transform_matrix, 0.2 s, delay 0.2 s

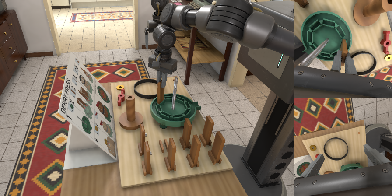R 486 -334 232, 0 0 -100, -100 0 0, 110. L 529 -79 165, -1 -1 -100, 71 -71 0, 11. Base. Camera 741 681 672, -15 -79 -60, -98 19 1
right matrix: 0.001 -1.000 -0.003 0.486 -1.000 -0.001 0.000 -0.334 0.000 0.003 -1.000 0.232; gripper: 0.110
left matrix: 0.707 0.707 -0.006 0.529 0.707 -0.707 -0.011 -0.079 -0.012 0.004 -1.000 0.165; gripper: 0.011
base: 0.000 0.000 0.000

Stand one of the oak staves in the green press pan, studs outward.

right matrix: 0.001 -1.000 -0.004 0.486 -1.000 -0.001 0.000 -0.333 0.000 0.004 -1.000 0.233
left matrix: 0.706 0.709 0.003 0.529 0.709 -0.706 0.004 -0.081 0.005 -0.001 -1.000 0.160; gripper: 0.000
